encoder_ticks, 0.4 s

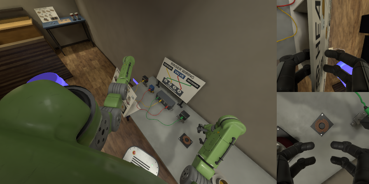R joints 13 -13 39 91 110 160 77, 433 -275 179, 0 0 -100, 94 34 0, 31, tips 18 -24 131, 18 23 131, -18 24 131, -18 -24 130. L joints 22 30 40 24 34 -135 -5, 529 455 204, -30 17 -94, -81 47 34, 4, tips 19 11 130, 18 -9 131, -18 -11 130, -18 8 131. Torso joints 836. Base. Camera 99 37 875, 52 30 -80, 50 -87 0
2191,1905,2488,3086,3295,3868,2922,31,18,-24,131,18,23,131,-18,24,131,-18,-24,130,2303,2393,2504,2320,2432,516,1987,4,19,11,130,18,-9,131,-18,-11,130,-18,8,131,836,0,0,2048

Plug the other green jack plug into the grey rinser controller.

2191,1904,2489,3086,3295,3868,2921,31,18,-24,130,18,23,131,-18,24,131,-18,-24,130,2308,2376,2525,2324,2439,504,1987,0,19,4,131,18,-9,131,-18,-12,131,-18,8,130,836,0,0,2048
